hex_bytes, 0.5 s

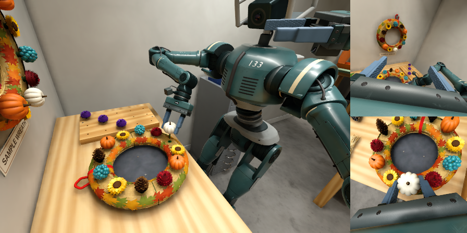R -1 375 530, -31 83 -47, -84 0 55, 51. L 199 2 356, -95 7 30, 29 -12 95, 110. Base. Camera 473, 3 51 86, 100 -5 0

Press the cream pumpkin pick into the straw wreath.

7AD7F98718008008009FD800800800800800800000800800800
